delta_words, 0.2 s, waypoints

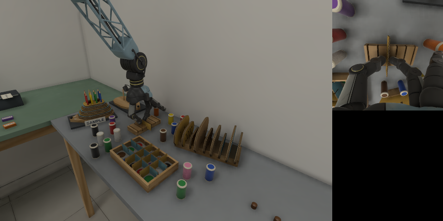R -109 424 738, 7 100 7, 68 -10 73, 7, tips 0 -17 176, 30 120 161, 0 14 178, -30 122 159. Base. Camera 477, 1 45 89, 100 -2 0

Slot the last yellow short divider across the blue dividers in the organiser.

R left 1 open 1t500500500i500504497m500500500r500503497 B500500500
